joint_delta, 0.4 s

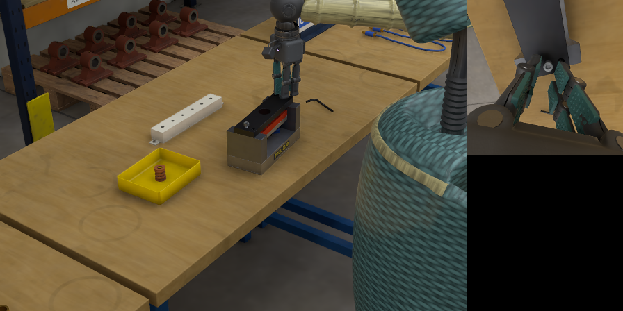R joints 98 53 92 104 97 97 -27, 736 -269 141, 0 0 -100, 98 -21 0, 22. Torso joints 563. Base. Camera -605 1041 1051, 66 -55 -51, -65 -76 -3

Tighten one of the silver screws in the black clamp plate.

R492489509481497505036500 B500500500
